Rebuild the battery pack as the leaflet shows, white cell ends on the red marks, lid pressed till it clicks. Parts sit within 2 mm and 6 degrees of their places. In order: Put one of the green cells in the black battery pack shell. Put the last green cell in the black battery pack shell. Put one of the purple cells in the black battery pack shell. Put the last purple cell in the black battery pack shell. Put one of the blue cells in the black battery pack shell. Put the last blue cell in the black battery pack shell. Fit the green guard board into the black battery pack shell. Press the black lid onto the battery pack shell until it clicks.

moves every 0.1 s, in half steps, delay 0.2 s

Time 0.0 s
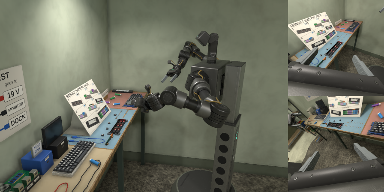C518 R544613682440558445450525583110e603558779 L492615555458540581590532531110e585602496

hold
R500496500 L500496500
R500490500e500490500 L500490500e500490500
R500480500e500480500 L500480500e500478500
R500470500e500470500 L500470500e500468500
R502460500e502460500 L502460500e500464500
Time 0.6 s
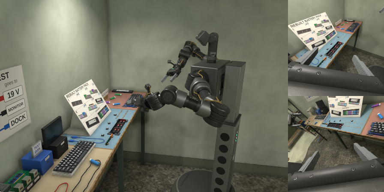C518 R544611682440558445450525583110e603557779 L492613555458540581590532531110e585602496

R502450500e504452500 L502450500e498458500
R500448500e504452500 L500448500e498454500
R500458500e500458500 L500458500e500458500
R500462500e500460500 L500460500e500460500
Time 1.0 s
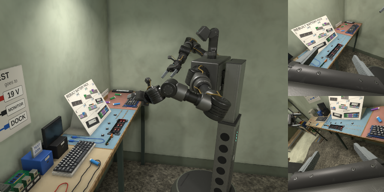C518 R544602682440558445450525583110e604549779 L492604555458540581590532531110e585594496

R500462500e500462500 L500462500e500462500
R500462500e500464500 L500462502e500462500
R500464500e500466500 L500464500e500464500
R500468500e500466500 L500468500e500466500
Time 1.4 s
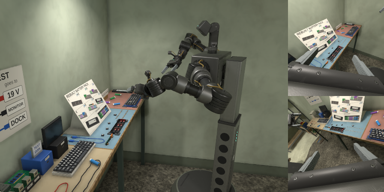C518 R544593682440558445450525583110e604540778 L492595555458540581590532531110e585585495

R500466502e500466500 L500466500e500466500
R500464500e500464502 L500464500e500464500
R500462500e500462500 L500462500e500464500
R500462500e500462500 L502462500e500464500
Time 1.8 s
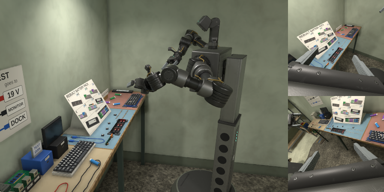C518 R544586682440558446450525583110e604533778 L492587555458540581590532531110e585577495

R500462500e500464500 L502462500e500464500
R500462500e500464500 L500462500e500462500
R502464500e500464500 L500464502e500464500
R500466500e500464500 L500464502e500464500
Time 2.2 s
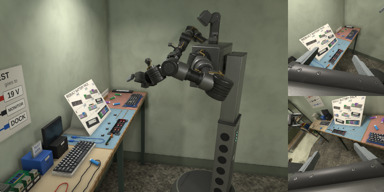C518 R544578682440558445450525583110e604525778 L492579555458540581590532531110e585570495

R500466502e500466500 L500466500e500466500
R500464502e500464502 L500464500e500464500
R500460500e498460500 L500460500e500460500
R500460500e498460500 L500460500e500458500
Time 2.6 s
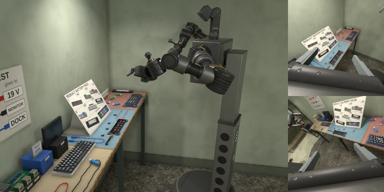C518 R544570682440558446450525583110e604517778 L492572555458540581590532531110e585562495

R502460500e500460500 L500460500e500460500
R502460500e500460500 L500460500e500460500
R500464500e498464500 L502464500e502462500
R500472500e494470502 L502472500e502464500
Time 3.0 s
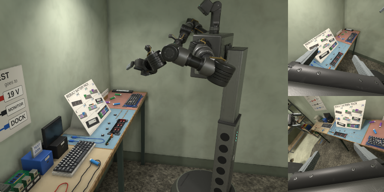C518 R544562682440558445450525583110e604508779 L492563555458540581590532531110e585553495

R500484500e496482502 L500482500e500476502
hold
R500498500
hold
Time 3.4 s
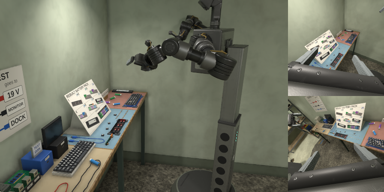C518 R544557682440558445450525583110e603502779 L492558555458540581590532531110e585546496

hold
hold
B500500506
B500500520
B500500538
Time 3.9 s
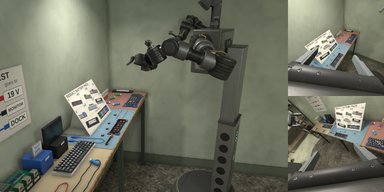C518 R544556682440558445450525583110e603502779 L492558555458540581590532531110e585546496

R500500496 L502500496 B500500552
L502500494 B500500560
L502500494 B500500559
B500500550
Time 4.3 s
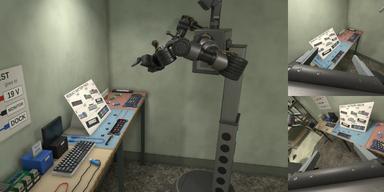C518 R540556674445558440442526577110e589502776 L501558542450540577586532539110e599546492

B500500536
B500500518
L498498508 B503500509
B509500515
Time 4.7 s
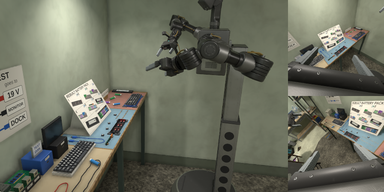C518 R535556659455558432431525568110e568502768 L517558523439540568579532552110e621546490

B516500530
B522501543
L494504494 B528501555
B533502562
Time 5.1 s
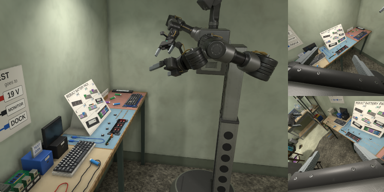C518 R533556657457558430428525565110e558502766 L519558521436540566577532555110e626546490

R498500498 L500500498 B536502568
B538503572
B540503575
B539503572
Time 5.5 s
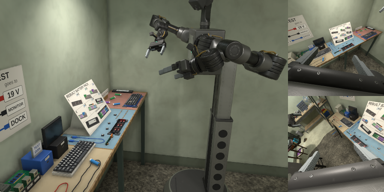C518 R515556640472558423417525549110e522502753 L529558504425540552565532569110e639546495

B536502567
B533502562
B528502553
L504498502 B522501542
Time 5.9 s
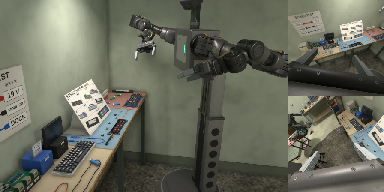C518 R500557618490558419408526530110e482502730 L544558488415540534548532582110e653546505

B515501527
L502498504 B508501515
R502498506 L500498504
hold
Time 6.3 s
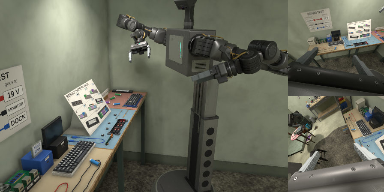C518 R493557604501558419405526518110e461502713 L554558480411540523537532587110e660546511

hold
hold
hold
hold
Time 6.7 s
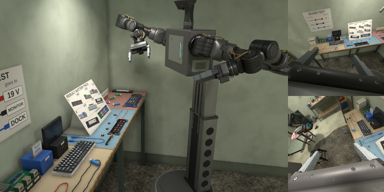C518 R493556604501558419405525517110e460502712 L555558481411540522536532588110e660546511

hold
hold
hold
B500500500
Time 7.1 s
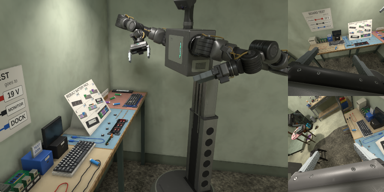C518 R493556603501558419405525517110e460502712 L554558480411540522536532588110e661546511

R494502498498502496500
R482504498494506492500
R468506499490510486500e495540532
R452512503486516482500e497550546
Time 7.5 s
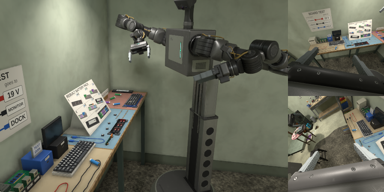C518 R493556603501558418405526517110e460503712 L555558481411540522536532588110e661546511

R434520509482520478500e501568556
R414530518480528476500e505584570
R395546532480534476500e516592580
R377566554480542478500e528596585
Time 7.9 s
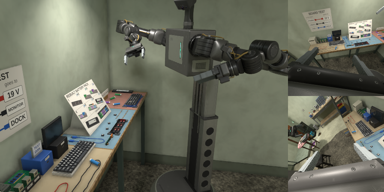C518 R485558603500551414410538523110e459514721 L555558480411540522536532588110e661546511

R362590583482550482500e544596597
R358614619488556486500e560590601
R365636659496562488500e576582603
R382656700506566492500e590568602
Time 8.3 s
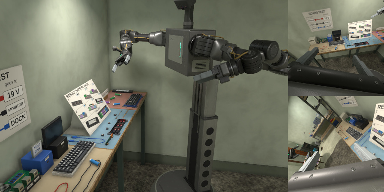C518 R457573615479538410430558541110e465533740 L555558480411540522536532588110e661546511

R411670740516568496500e600554596
R445670767526568497500e604534588
R482664786534566497500e599514576
R518644790538560495500
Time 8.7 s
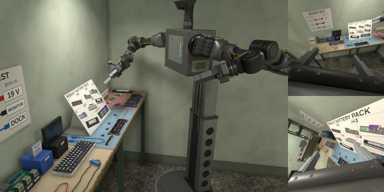C518 R432605656443543430460560569110e483548761 L554558481411540522536532588110e661546511

R548618787542556493500
R569586775544550495500
R583554750544542495500
R582526714540532497500
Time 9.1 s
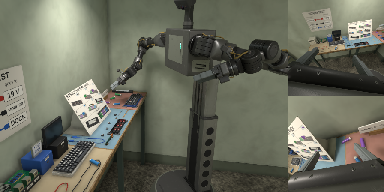C518 R432633709424557468493541591110e503549775 L555558481411540522536532588110e661546511

R575508679534526497500
R561496633528520497500
R544492593520514498500
R525494552512506500500
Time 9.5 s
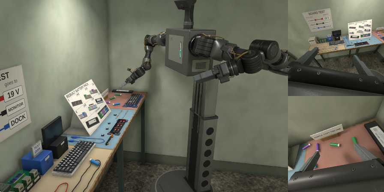C518 R451643764423562511522510597110e516543782 L555558481411540522536532588110e661546511

R508498518504502500500
hold
hold
hold
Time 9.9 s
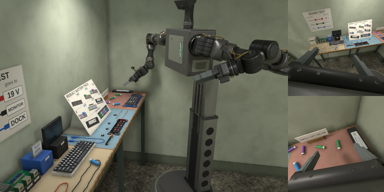C518 R458642777424562522528500596110e519540783 L555558481411540522536532588110e661546511

hold
hold
R490516504500500500460
R476532508500500500460
R462550511500500500460
